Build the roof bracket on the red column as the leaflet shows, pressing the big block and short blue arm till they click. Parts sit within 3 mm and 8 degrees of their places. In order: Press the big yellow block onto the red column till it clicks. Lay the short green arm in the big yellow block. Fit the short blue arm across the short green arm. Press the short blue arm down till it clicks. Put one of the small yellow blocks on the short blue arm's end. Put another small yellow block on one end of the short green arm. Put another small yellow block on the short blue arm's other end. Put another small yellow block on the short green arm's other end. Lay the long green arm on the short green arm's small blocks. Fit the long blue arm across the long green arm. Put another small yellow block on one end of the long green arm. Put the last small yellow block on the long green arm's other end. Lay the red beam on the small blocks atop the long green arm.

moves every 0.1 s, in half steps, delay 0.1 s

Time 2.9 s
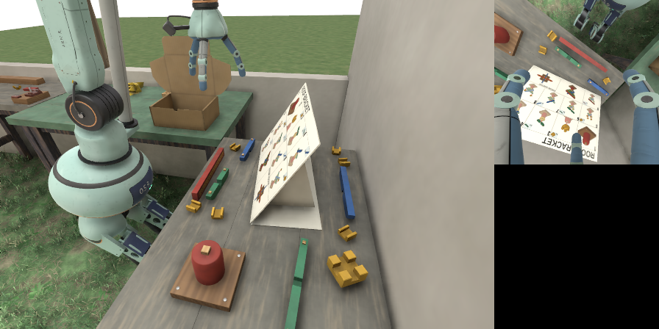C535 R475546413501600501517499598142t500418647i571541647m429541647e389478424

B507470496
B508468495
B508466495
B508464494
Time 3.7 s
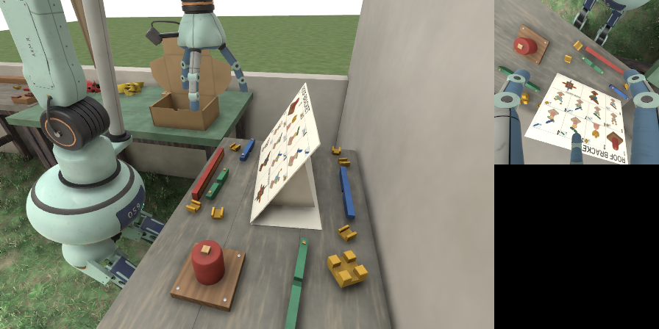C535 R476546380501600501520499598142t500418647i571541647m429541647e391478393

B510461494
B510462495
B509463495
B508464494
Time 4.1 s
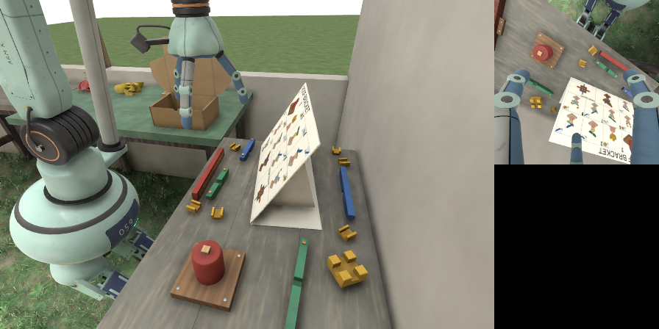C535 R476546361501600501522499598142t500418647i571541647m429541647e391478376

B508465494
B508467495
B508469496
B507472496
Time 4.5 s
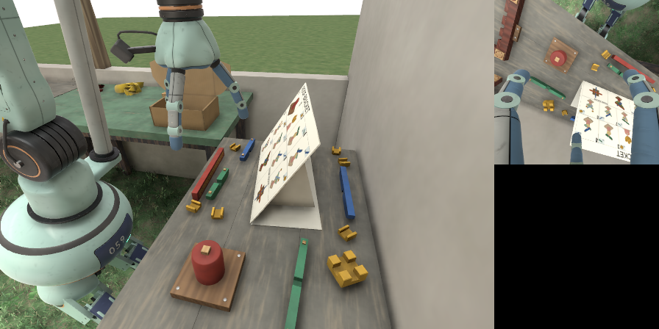C535 R476546345501600501524499597142t500418647i571541647m429541647e391478361

B506475496
B505478496
B504481497
B504485498
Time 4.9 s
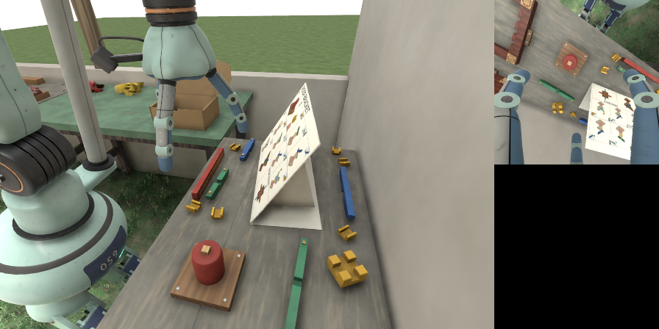C535 R476546333501600501525499597142t500418647i571541647m429541647e391478351

B503489498
B502492499
B501495499
hold
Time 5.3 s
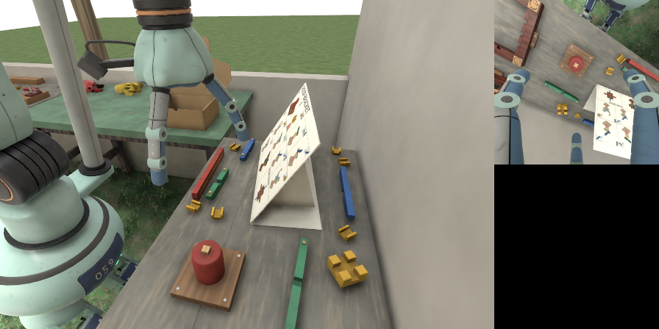C535 R476546328501600501525499597142t500418647i571541647m429541647e391478347

hold
hold
E507500
E529500
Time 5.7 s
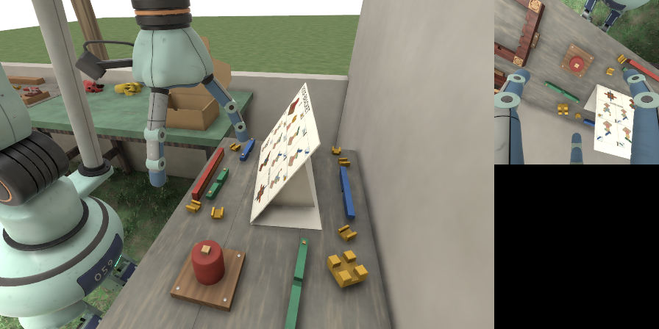C535 R475546328501600501525499597142t500418647i571541647m429541647e391478347

E560500
E586500
E595500
E582500
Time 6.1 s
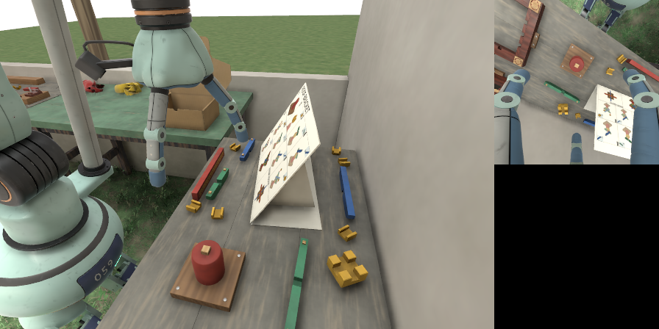C535 R475546328501600501525499597142t500418647i571541647m429541647e391478347

E552500
hold
hold
hold
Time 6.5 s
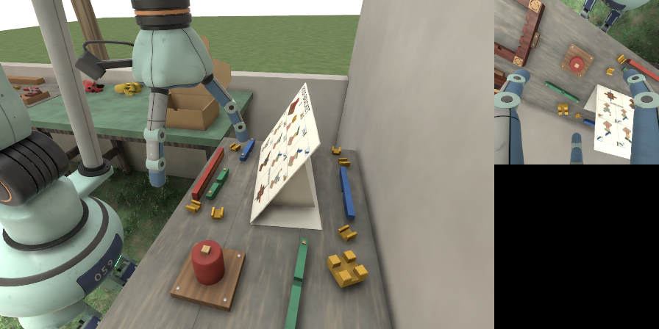C535 R475546328501600501525499597142t500418647i571541647m429541647e391478347

hold
hold
hold
R516512499t500507500i494497500m506497500
R537528498500502500500t500512500i490494500m510494500
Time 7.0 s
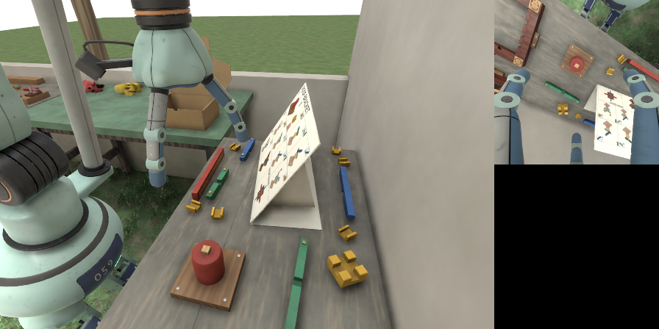C535 R477547327501600501525499597142t500420647i569540647m431540647e392478347

R558548498500504500500t500511500i490494500m510494500
R572562498500506500500t500509499i491495499m509495499
R580570498500508500500t500506500i491495500m509495500
R584576497500508500500t500505500i490495500m510495500
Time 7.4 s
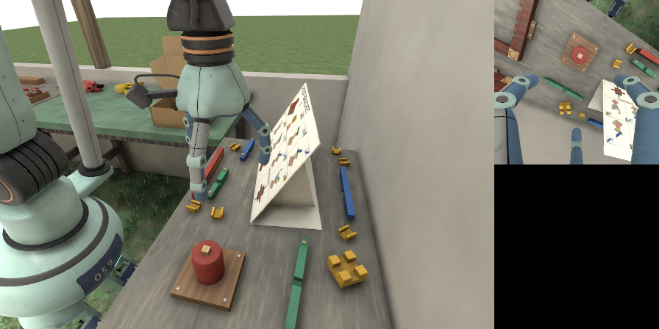C535 R491560327500600501530499596116t500433647i556533647m444533647e408482343

R584576497499508498500t500505500i490494500m510494500
R586578496499510498500t500507500i490494500m510494500
R586576496499510498500t500508500i492495500m508495500
R588578496499510498500t500508500i496498500m504498500
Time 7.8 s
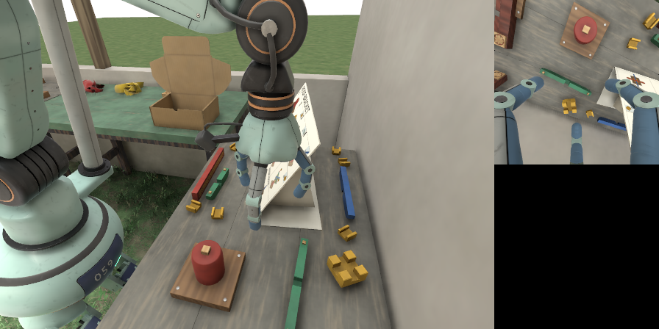C535 R510576326499600501536499593093t500441647i545526647m455526647e428490340

R586576496499510498500t500508500i497498500m503498500
R586576496499510498500t500497500
R586576496499508498500t500506500i486492498m514492498
R584576495499508498500t500503500i499500500m501500500
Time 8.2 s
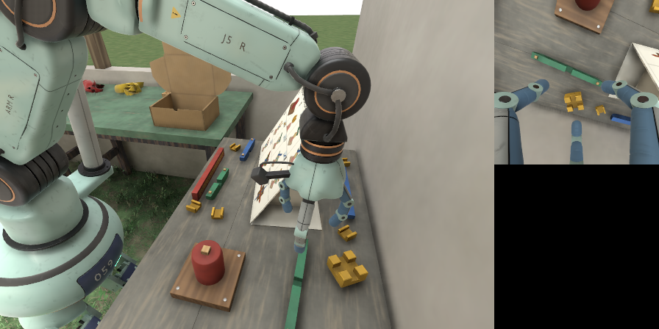C535 R528592326499600501542500591083t500445647i540523647m460523647e447505338

R578570497499508498500i502501500m498501500
R572566496499508498500t500502500
R560556498499506498500
R547546497
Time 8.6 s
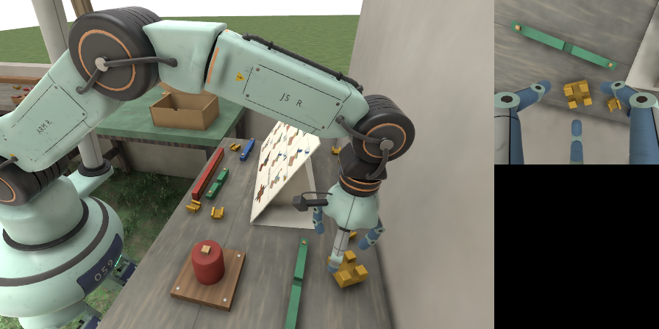C535 R544606325499600501547500588081t500450647i542524647m458524647e461522337

R532534497499502498500
R518526499
R508514500
hold
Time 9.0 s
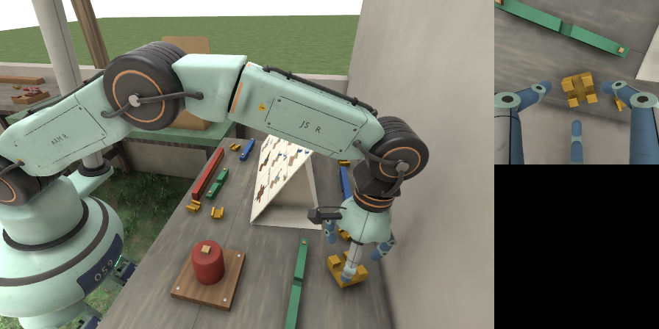C535 R548612325499600500548500588082t500451647i542524647m458524647e465529336

hold
hold
hold
R502520501
R503540503
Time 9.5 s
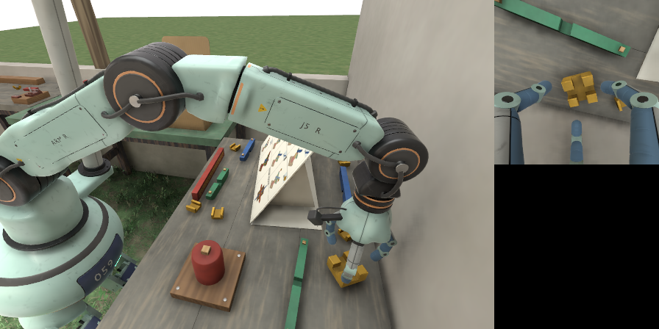C535 R549614325500600500548500588082t500451647i542524647m458524647e465530336

R503552503
R501548502499500498500i499500500m501500500
R500538500t500508499i490494499m510494499
R500526500t500503500i498499500m502499500
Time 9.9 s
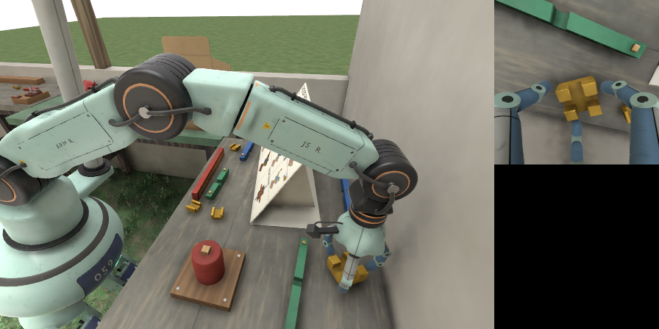C535 R549624325501600500548500588078t500452647i540523646m460523646e467533336

R500514500t500512498i485492497m515492497
Rt500499500i503502500m497502500
hold
Rt500505500i495496500m505497500
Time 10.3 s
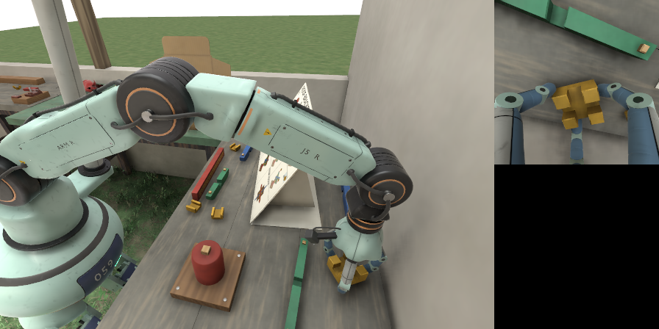C535 R549625325501600500548500588071t500456646i537522646m463522646e467534336

Rt500520496i476486493m524486493
Rt500531490i462478483m538478483
Rt500533487i461477479m539477479
R500496500
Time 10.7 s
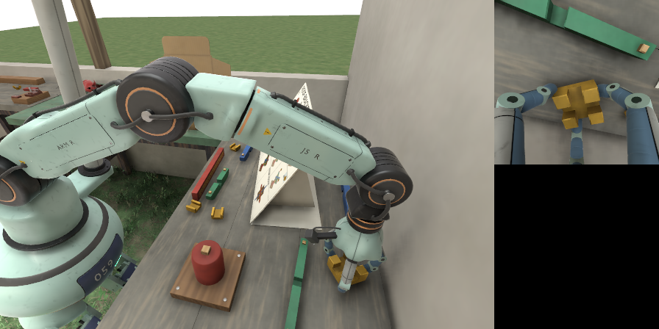C535 R549625325501600500548500588062t500460646i533520646m467519646e467534336

R500480500
R500462500i462476479
R500458500
R500464500
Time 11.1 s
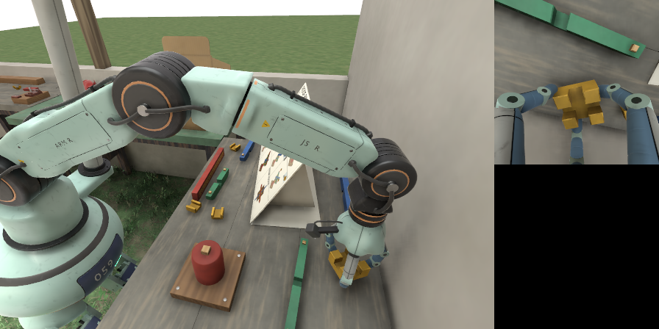C535 R549619325501600500548500588062t500460646i533521646m467519646e466531336

R500478500
hold
Ri463475479
hold
R496498499
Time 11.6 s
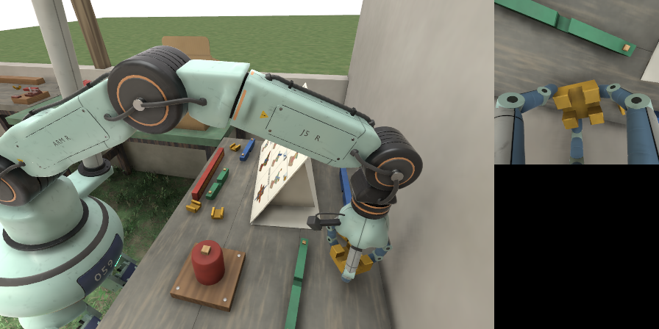C535 R549616325501600500548500588062t500460646i533521646m467519646e466530336

R477488500500496500500
R454474500500488500500
R425462500500474500500
R401456501501460502500
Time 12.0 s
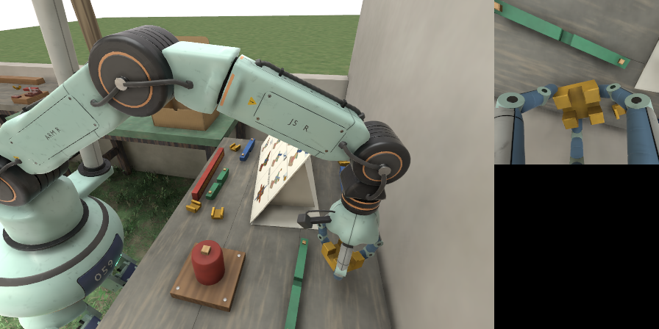C535 R540612325501600500539500592062t500460646i533521646m467519646e459518337

R385452504499452502500i463474479
R383452504499448502500
R383452504501446502500
R380452503501444502500
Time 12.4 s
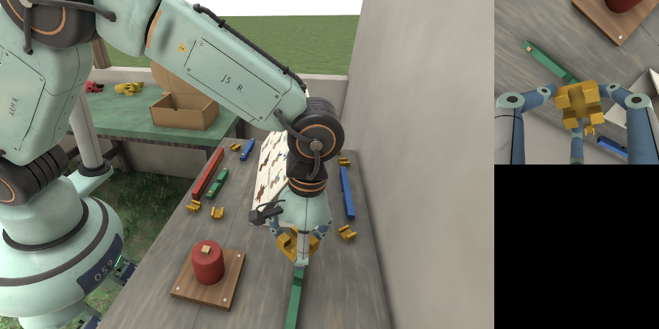C535 R515602326501600500503500600062t500460646i534520646m468519646e439498338

R380452501501444502500
R380454503501446504500
R385464504501448504500
R394476501499454504500
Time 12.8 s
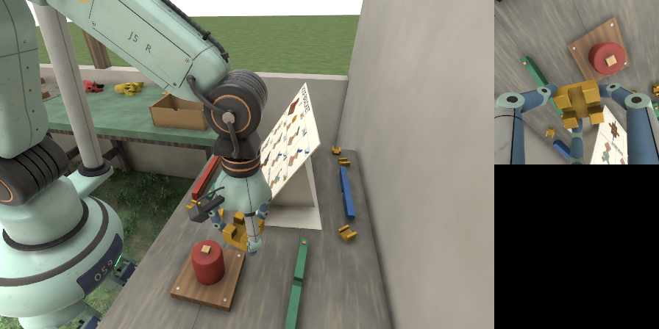C535 R489593326501600500464500593062t500460646i534520646m468519646e416485342

R415502501499466502500
R440526500501476502500
R469536500
R491532498
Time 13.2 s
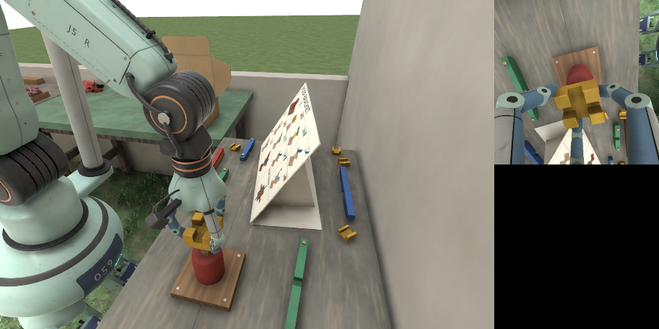C535 R475597326501600500447500585062t500460646i534520646m468519646e408482343

R500518500
Rt500532488i463473478
hold
hold
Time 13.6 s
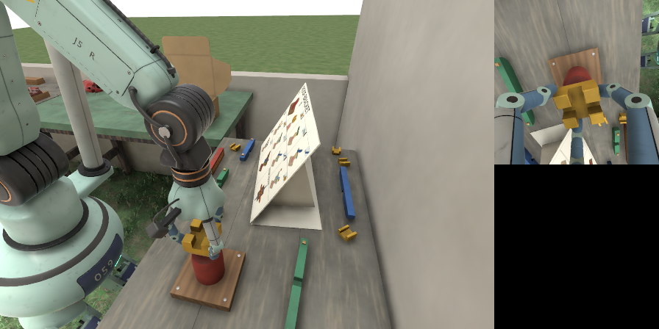C535 R475599326500600500447500585062t500460646i534520646m468520646e409482343

hold
R502504499
R502506499500502500500
R502508499
R502508499
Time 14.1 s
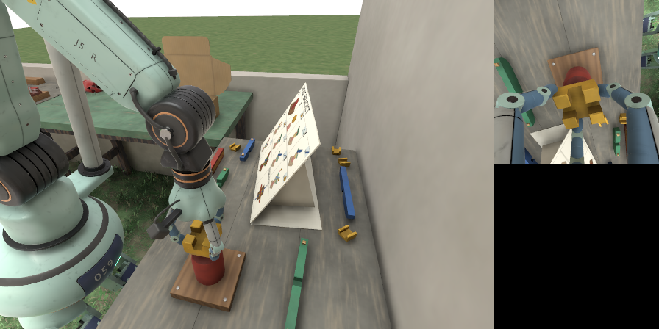C535 R476600326500600500448500585062t500460646i534519646m468520646e411482342

R500508500
R500510500
R500510500
R500510500m536477479
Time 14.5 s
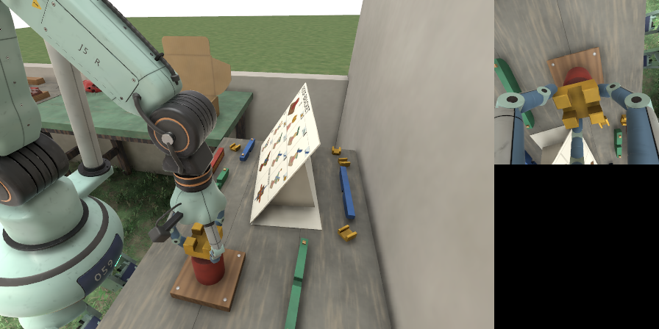C535 R476602326500600500448500585062t500460646i534519646m468520646e412483342

R500510500
R500510500
R500510500
R500514500i463474479m535477481
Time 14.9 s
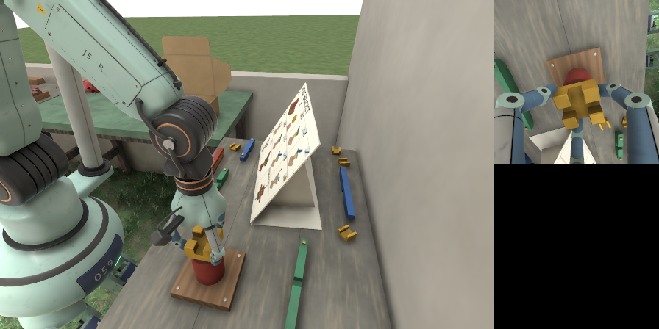C535 R476603326500600500448500585062t500459646i534519646m469519645e413483342

R500514500
R499514498
Ri461478479m536478480
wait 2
R502500499
hold
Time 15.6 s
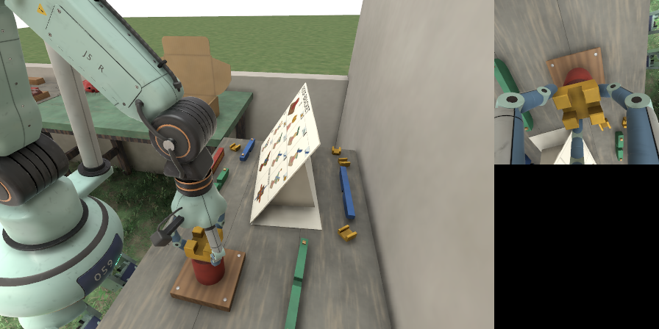C535 R476603326500600500448500585062t500460646i534520646m469519645e413483342

hold
hold
R500500500
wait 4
Rt500517496i478487493m520488493
Rt500499500i499500500m501500500
Rt500498500i502501500m498501500
Rt500496500i503502500m497502500
Rt500494500i506503500m492504500
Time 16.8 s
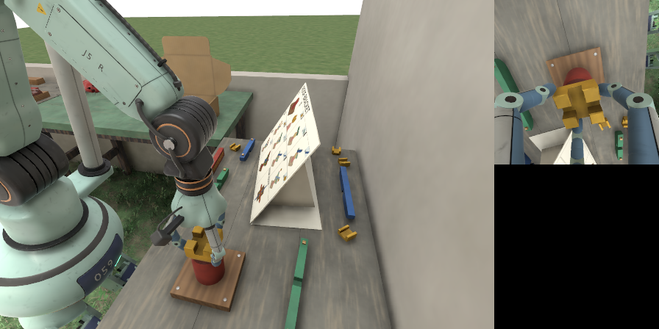C535 R476603326500600500448500585068t500457646i537521646m466521646e413483342

Rt500493500i506503500m491504500
Rt500497500i504502500m494502500
hold
R500492500t500501501m499500501
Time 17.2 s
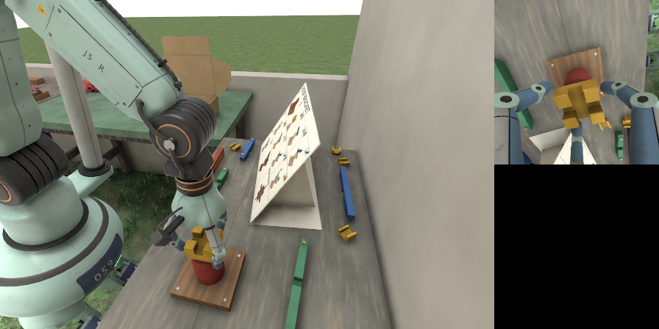C535 R476603326500600500448500585080t500451646i542524646m459524646e413483342

R499476498
R499448498500498500500t500512500i490494500m510494500
R500414500500494500500t500512500m510494500
R499416525500488500500t500512500i490494500m510494500
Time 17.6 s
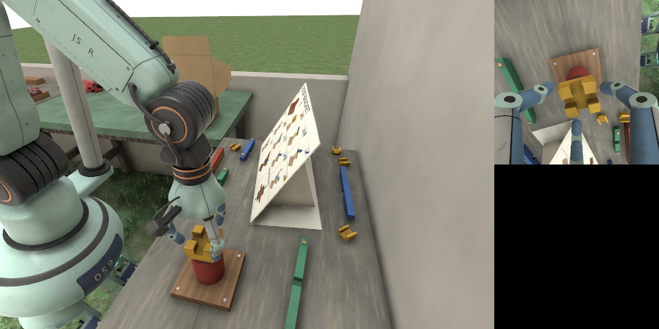C535 R476592326500600500446500584065t500460647i535520646m465520646e406481344

R500448565500482500500t500501500i499499500m501499500
R500488596500478500500t500509498i489494497m511493497
R501518612500474500500t500505500i496498500m504498500
R499536615502474501500
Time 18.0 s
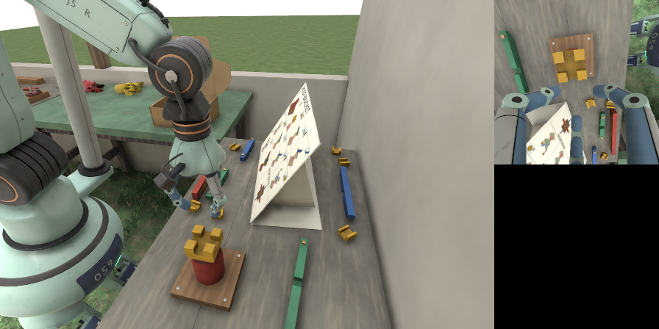C535 R475587344501600499434501575046t500469646i527515645m473515645e401480345

R500540616502474501500t500507498i492495498m508495498
R499540615502474499500t500519493i477487490m523487490
R499540615502474499500t500498501i500500501m500500501
R500540616502474499500t500492503
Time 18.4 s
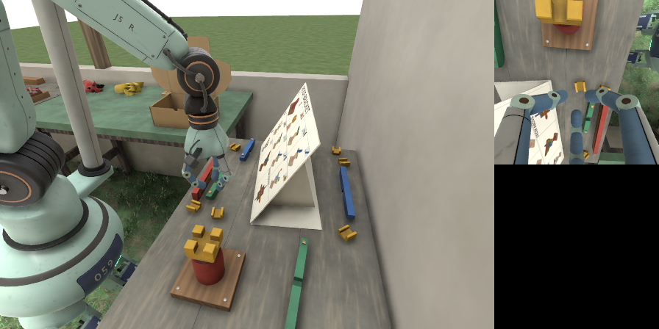C535 R475595369500600499420501561018t500481643i514508641m486508641e408482348

R501540614502474499500
R499540615502474499500
R500540616502474501500t500499500
R498540611502476501500
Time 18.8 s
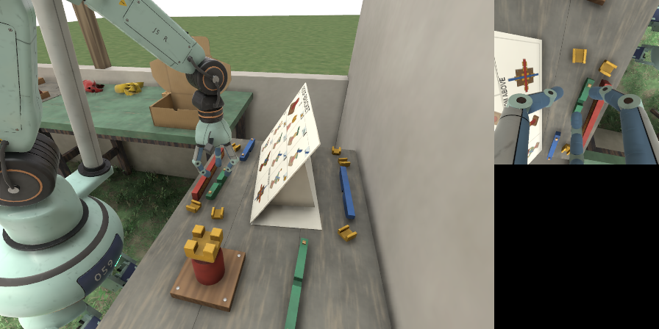C535 R475604393500600499410501544045t500469647i526515647m474515647e419486357

R500538602504478499500
R501534591504482499500
R500530575502488499500
R499526556
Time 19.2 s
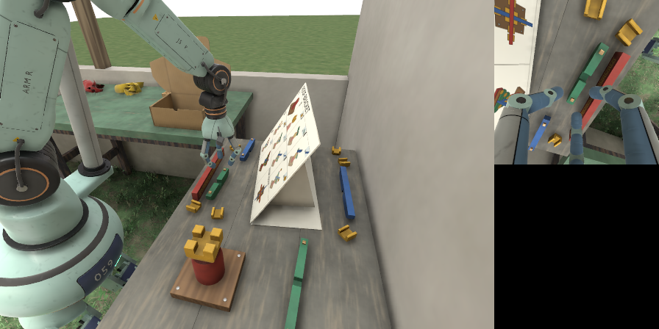C535 R475611413500600500405501532045t500469647i526515647m474515647e427491368

R500524535502498499500
R499518519
hold
hold
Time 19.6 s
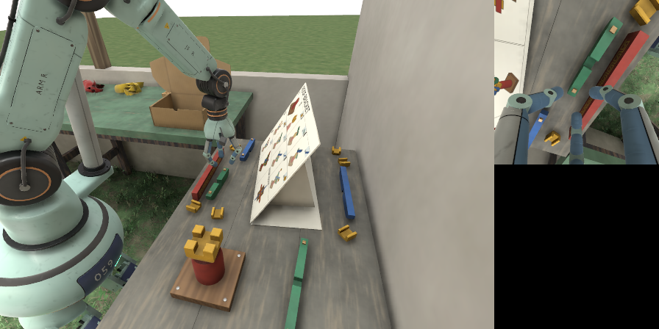C535 R475614418501600500405501531045t500469647i526515647m474515647e429493372

hold
R498520499501500502500
R496538499
R496546499
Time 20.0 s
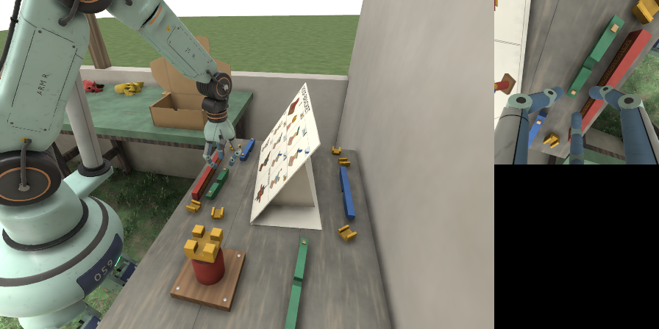C535 R474618418500600500405500531045t500469647i526515647m474515647e431495373

R496544499i499500500m501500500
R498536501t500506498i492496497m508496497
R500524500t500503500i498499500m502499500
R500512500t500508498i491494497m510494497
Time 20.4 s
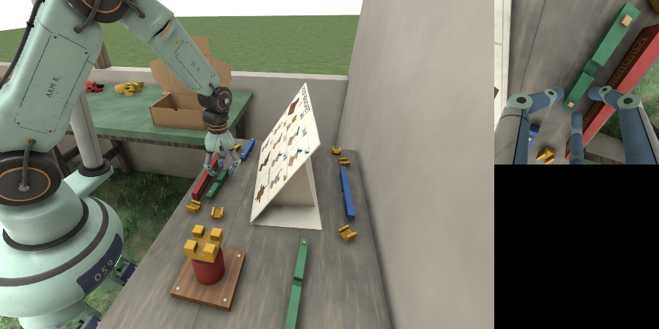C535 R474626418500600500405500531036t500473646i522513645m478513645e435498376

Rt500498501i502501501m499501501
Rt500498501m497501501
Rt500502502i499499502m501499502
Rt500504501i498499501m503498501
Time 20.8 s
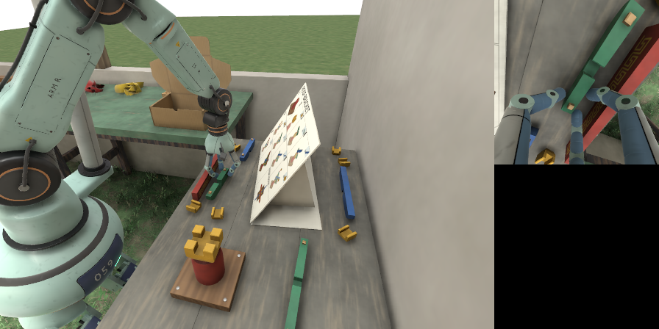C535 R474626418500600500405500531037t500473647i522513646m478513647e435498376

Rt500505500i496498500
Rt500506500i495497500m505497500
Rt500506500m505497500
Rt500501500i496498500m505497500
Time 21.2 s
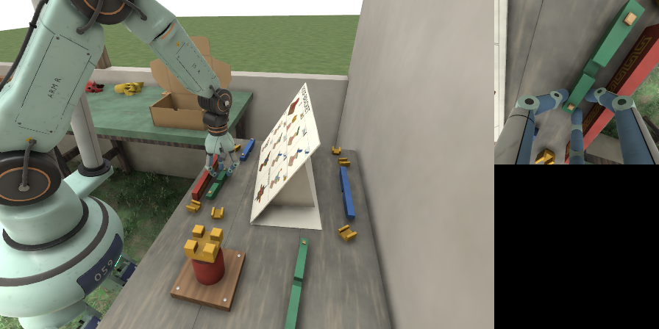C535 R474626418500600501405500531025t500479648i517510647m483510647e435498376

Rt500500499i500500499m506496499
Rm506496499
Rt500508497i494496497m506496497
Rt500517493i484490492m514491491
